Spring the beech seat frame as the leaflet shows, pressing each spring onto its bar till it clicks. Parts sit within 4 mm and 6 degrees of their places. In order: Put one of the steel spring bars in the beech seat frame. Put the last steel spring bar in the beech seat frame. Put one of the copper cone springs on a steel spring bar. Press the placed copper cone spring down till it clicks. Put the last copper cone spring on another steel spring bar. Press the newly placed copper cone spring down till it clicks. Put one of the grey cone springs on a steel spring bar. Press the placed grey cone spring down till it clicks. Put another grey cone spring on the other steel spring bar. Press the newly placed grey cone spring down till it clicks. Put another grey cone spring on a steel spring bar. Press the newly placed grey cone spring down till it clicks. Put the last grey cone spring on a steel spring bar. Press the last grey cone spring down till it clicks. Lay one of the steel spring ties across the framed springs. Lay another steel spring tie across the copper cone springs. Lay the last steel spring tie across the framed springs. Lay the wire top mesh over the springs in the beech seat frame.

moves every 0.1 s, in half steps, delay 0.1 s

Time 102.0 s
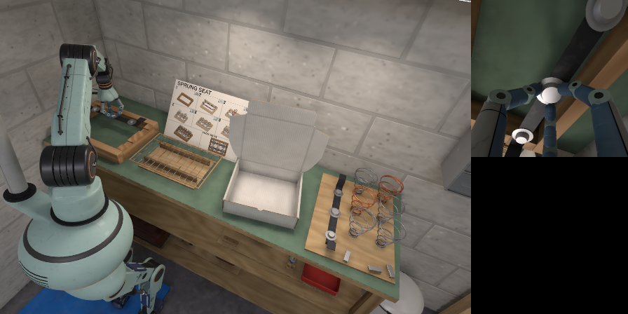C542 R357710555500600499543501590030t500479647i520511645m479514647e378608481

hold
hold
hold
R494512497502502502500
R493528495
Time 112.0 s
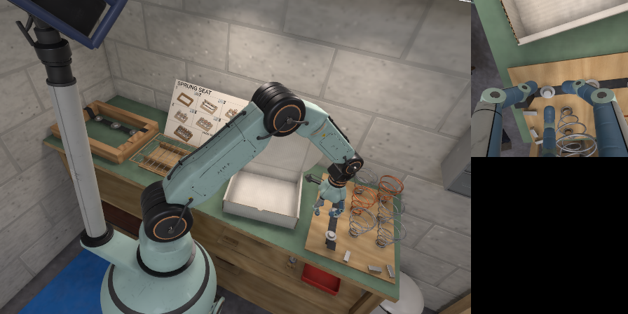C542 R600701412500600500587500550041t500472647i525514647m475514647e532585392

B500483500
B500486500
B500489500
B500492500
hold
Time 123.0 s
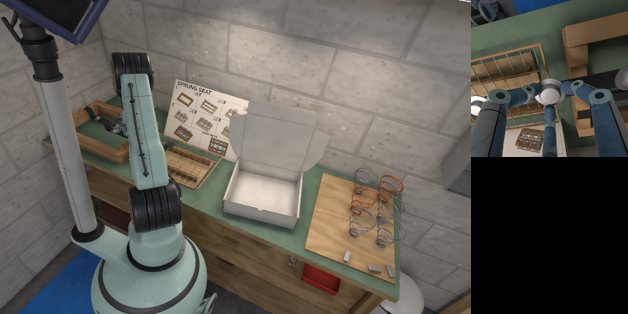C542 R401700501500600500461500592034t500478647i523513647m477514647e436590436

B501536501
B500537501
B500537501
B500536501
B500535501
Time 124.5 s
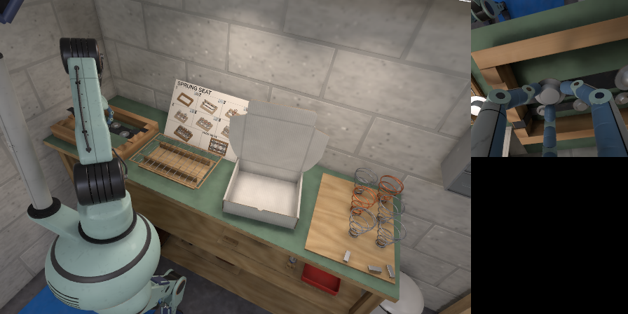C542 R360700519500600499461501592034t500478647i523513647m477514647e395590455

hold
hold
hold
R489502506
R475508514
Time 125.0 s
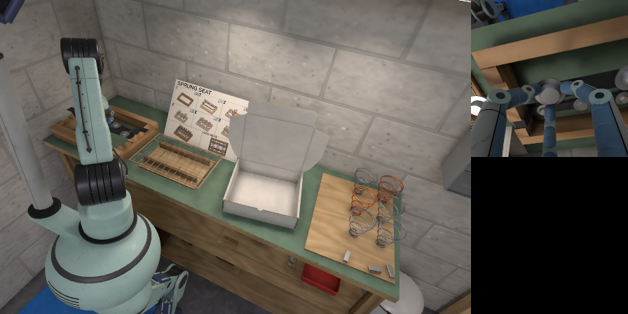C542 R360700519500600500461500592034t500478647i523513647m477514647e394591455

R458518524
R444522532500502500500
R440526533
R447526530
R467524519
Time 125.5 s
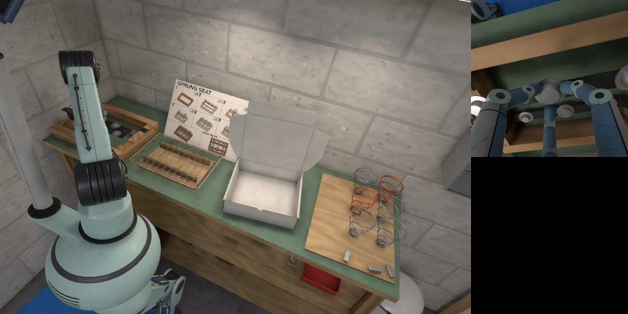C542 R346707527500600499461501592034t500478647i523513647m477514647e385605461

R485522508
R496512501
R500502500502500500500
hold
hold
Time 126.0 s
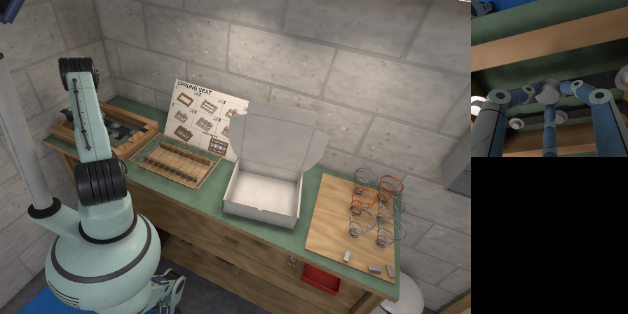C542 R344710528500600500462500592034t500478647i523513647m477514647e384609462

R502512498502500502500
R505528497503500505500
R505540497501500504500
R502544498
R500538500
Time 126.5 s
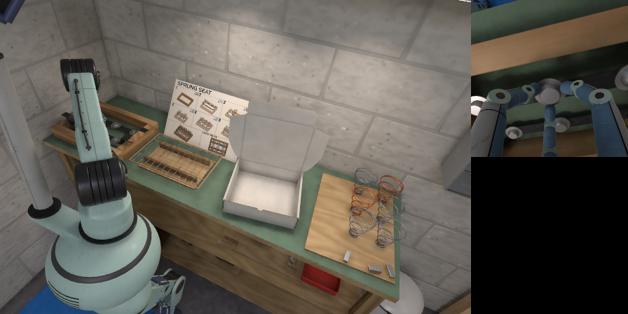C542 R344717528498600501461499592034t500478647i523513647m477514647e384610463

R500530500
R500520500
R500514500
R500506498
R500500498
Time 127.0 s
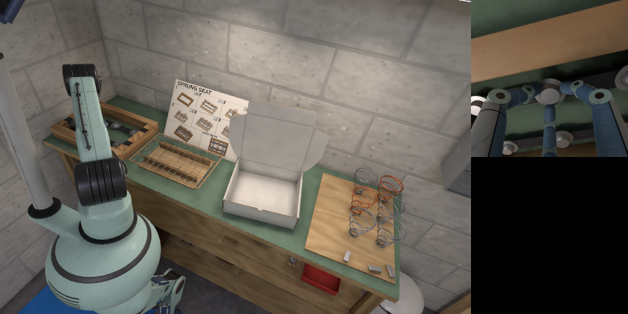C542 R344724528498600501462498592034t500478647i523513647m477514647e383615464

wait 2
R500502500t500515493i480488490m520487490
Rt500507496i488493494m512492494
Rt500497499i498499498m502498498
Rt500494500i502501499m498500499
Rt500493501m498501500
Rt500494501i502502500m498501500
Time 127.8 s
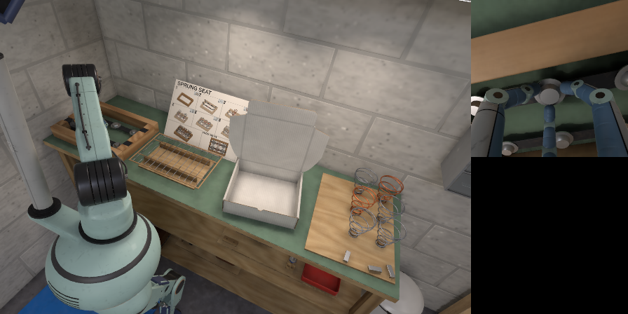C542 R344725528498600501462498592036t500476646i523513646m477514646e383615464

R500488500
R500470500t500500499i500500501
R500448500t500489500i511506500m489506500
R502426500t500477500i521512500m479512500
R522424491500502500500t500470500i526515500m474515500
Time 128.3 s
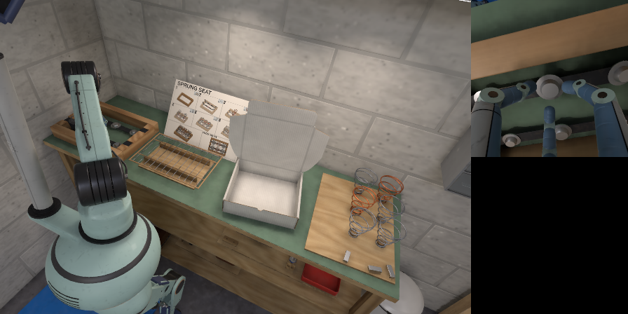C542 R344716528498600501462498592052t500466647i529517647m471517647e385608462

R555448474
R583472462498504500500
R596484454498504500500t500497500
R599490453498504500500
R599492453
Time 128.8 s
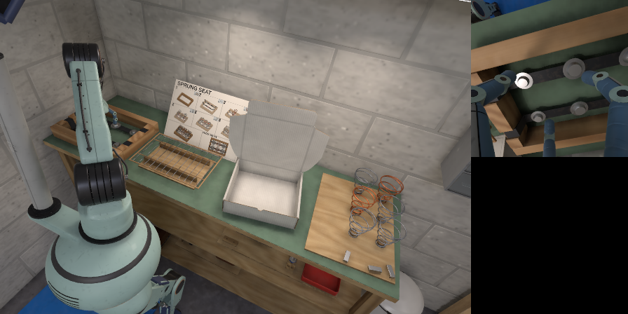C542 R360706520497600501464498593104t500440646i551530647m448530647e395593457

R599492453498504498500
R601492453
R596492454498504498500
R596492454498504500500
R599492453500504500500
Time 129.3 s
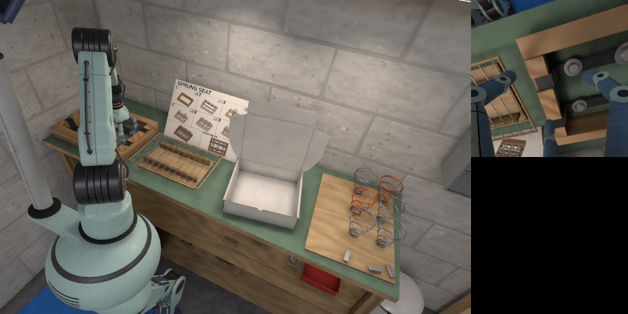C542 R390704507498600501468498595104t500440647i552530647m448530646e412578447

R599494453500504498500
R596494454498504498500
R596492454498504498500
R599492453498504498500i501500500
R598492455498504500500
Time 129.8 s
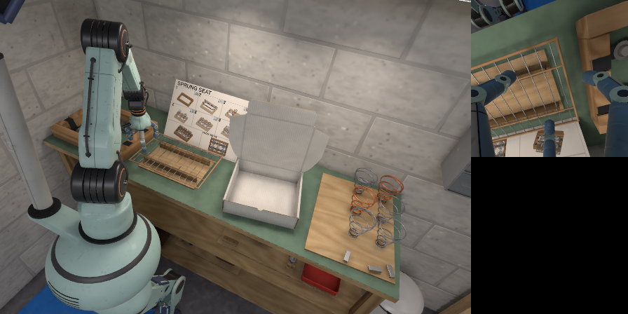C542 R415702495498600501471498596104t500440647i552530647m448530646e422572440

R596492454498504500500
R596492454498504498500
R599494453498504498500
R598494455498504498500
R598492455498504498500
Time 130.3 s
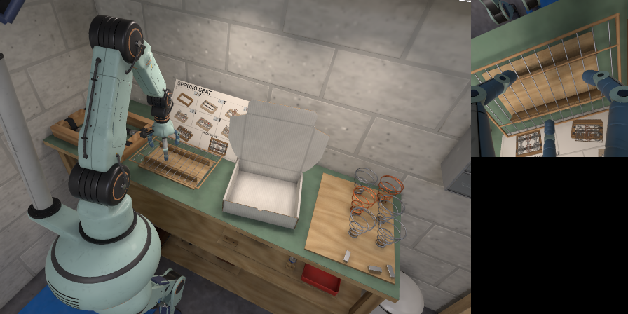C542 R442700483498600501474499597105t500440647i552530647m448530646e433567432

R596492454498504498500
R599492453498504498500
R600494455498504498500
R598494457500504498500
R598494455500504498500
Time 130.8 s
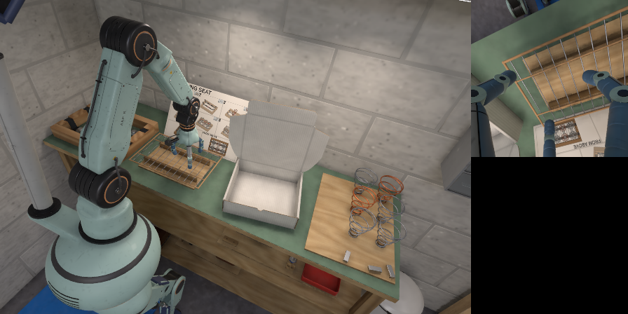C542 R469698470498600501478499597105t500440647i552530647m448530646e443566425

R599492453498504498500
R600492455498504500500
R600494455498504500500
R601494453498504498500
R598494455498504498500
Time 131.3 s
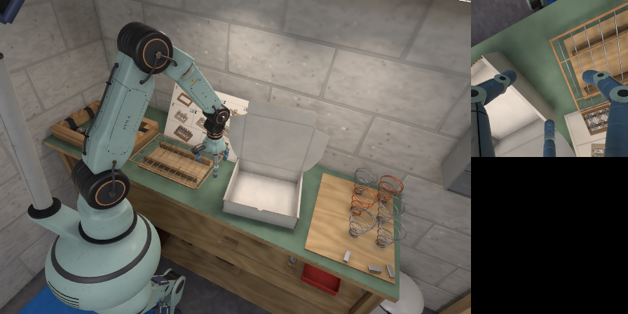C542 R496696458498600501481499598105t500440647i552530647m448530646e453568421

R598492455498504498500
R598494455498504498500
R592494458498504498500
R576494465
R552496476500502498500
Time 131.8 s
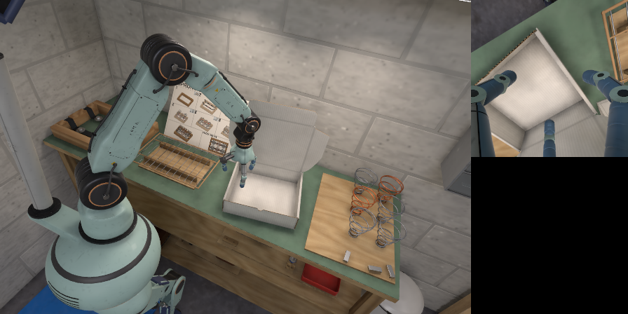C542 R524694445499600500485500599105t500440647i552530647m448530646e468573417

R530498487
R513500494
R502500498
hold
hold
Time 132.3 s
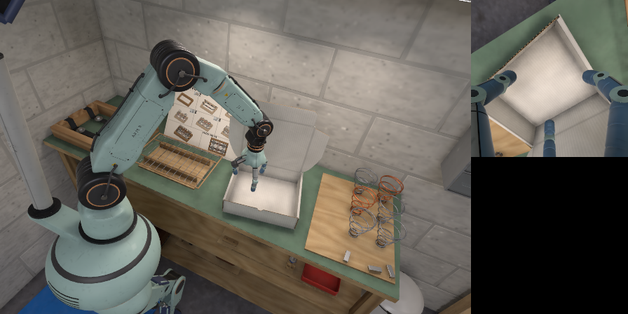C542 R530693442499600501486499599105t500440647i552530647m448530646e470574416

B500499500
B500497500
B500494500
B500490500
B500487500
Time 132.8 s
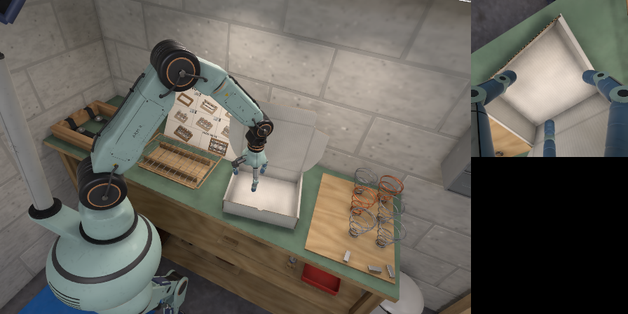C542 R531693442500600500486499599105t500440647i552530647m448530646e471574416

B500484500
B500481499
B500478499
B500475500
B499472500
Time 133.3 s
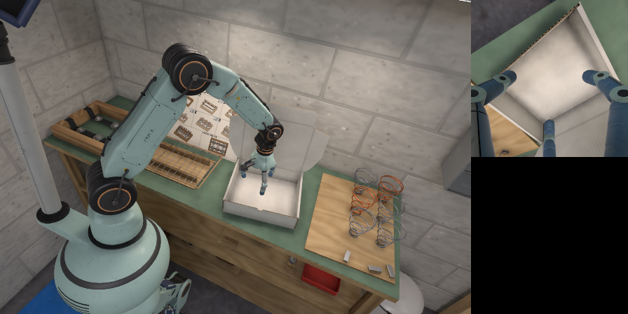C542 R540693438500600500486499599105t500440647i552530647m448530646e479574412

B499470499
B500469499
B500467499
B500465500
B500463500
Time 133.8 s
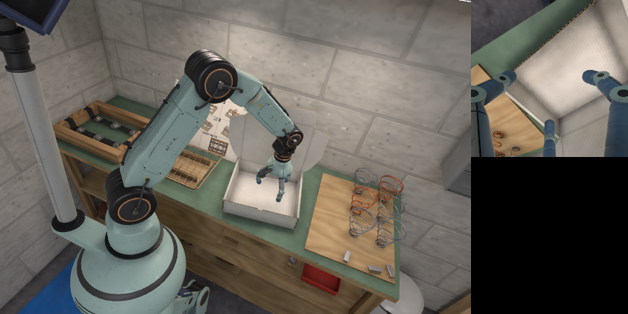C542 R555693431500600501486499599105t500440647i552530647m448530646e494574405

B500462499
B499462499
B499461499
B500461499
B500461499
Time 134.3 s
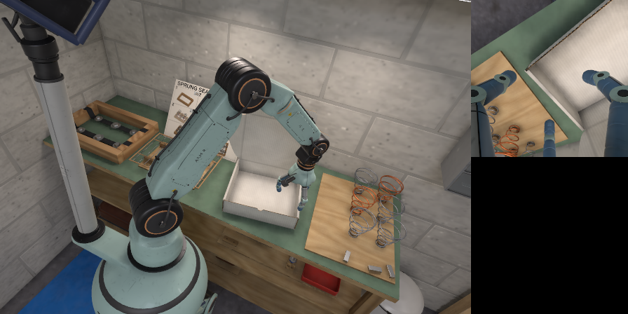C542 R574693422500600500486499599105t500440647i552530647m448530646e513574396

B500461500
B500463500
B499463499
B499463499
B500465499
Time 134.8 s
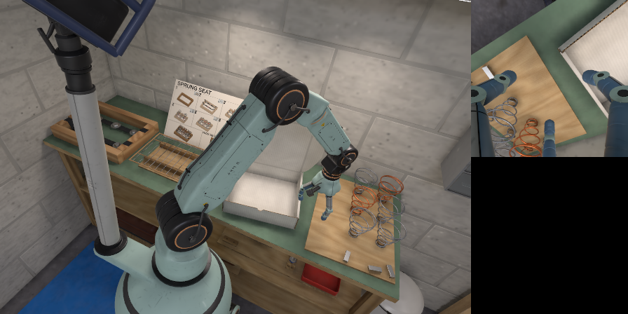C542 R593693413500600500487499599105t500440647i552530647m448530646e532574387

B500467499
B500469499
B500472500
B500474500
B500476500
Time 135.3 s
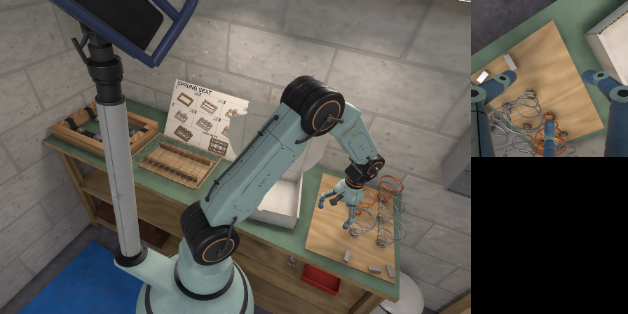C542 R611693404500600501487499599105t500440647i552530647m448530646e551574378

B500478499
B499482499
B499485500
B500488500
B500491500
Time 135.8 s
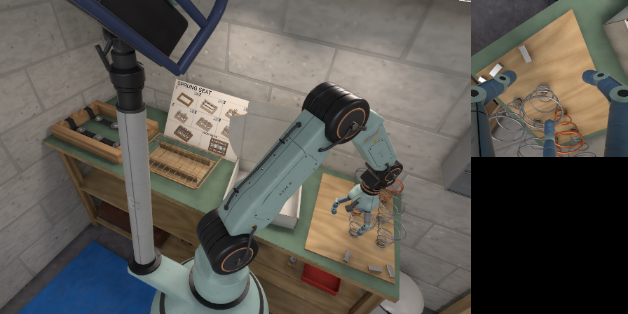C542 R619693400500600501487499599105t500440647i552530647m448530646e559574374

B500494500
hold
hold
hold
hold
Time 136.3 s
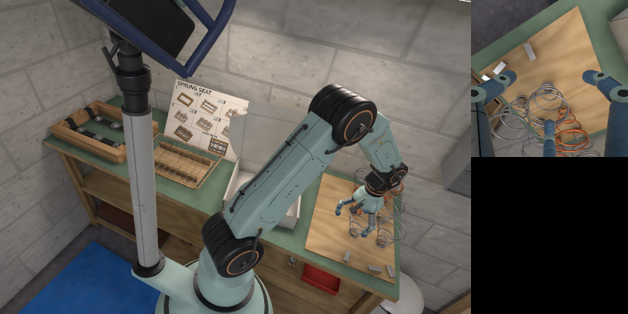C542 R622693399500600501487499599105t500440647i552530647m448530646e561574373

hold
R508500511
R518500527
R531500545
R542500557
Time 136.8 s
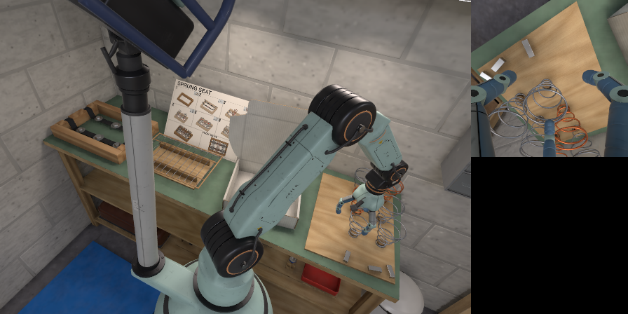C542 R624693401500600501487499599105t500440647i552530647m448530646e562576375

R550500569
R551500573
R553500577
R553500575
R550500571500500498500
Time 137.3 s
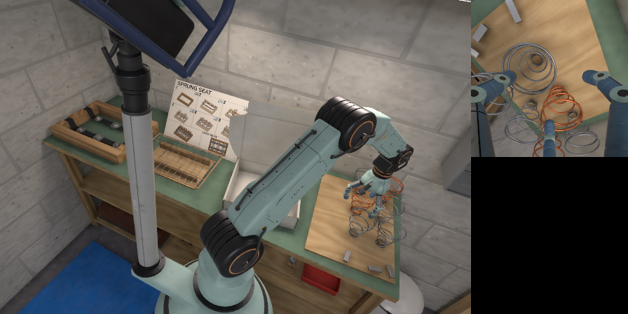C542 R636693420499600500487500599105t500440647i552530647m448530646e571588383

R543500561
R532500543
R520502527
R510500514
hold
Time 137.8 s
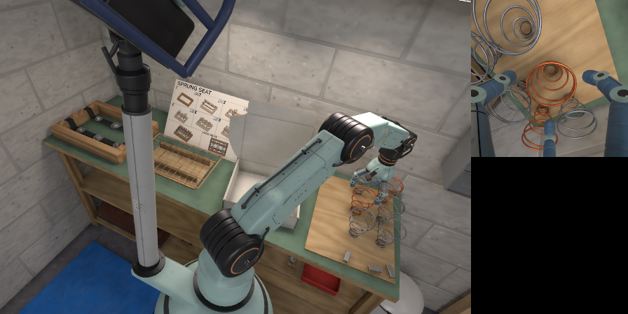C542 R646693435500600500487500599105t500440647i552530647m448530646e578602390

hold
hold
R500512500
R498524502
R496534501
